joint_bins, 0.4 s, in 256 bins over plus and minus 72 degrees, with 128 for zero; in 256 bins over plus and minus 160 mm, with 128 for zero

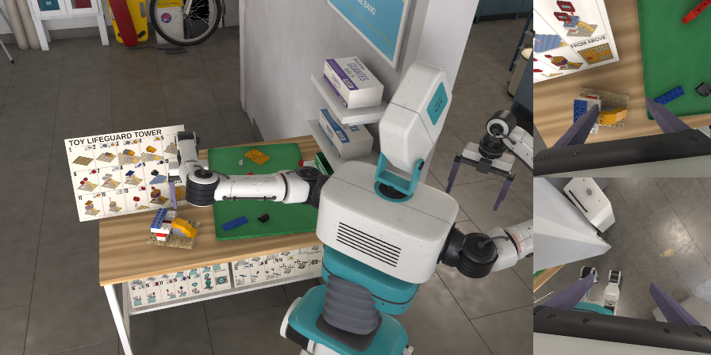R joints 107 42 -65 116 -61 115 -97, 330 -174 303, 0 0 -100, 0 -100 0, 128. L joints 76 144 -90 99 -80 83 -3, 2 658 101, -4 -3 -100, 67 -74 -1, 107. Torso joints 263. Base. Camera -912 -221 1246, 65 41 -64, 54 -84 2

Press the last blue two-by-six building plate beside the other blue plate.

128 128 128 128 128 128 128 255 126 126 123 159 125 119 185 212 127 128 128 128
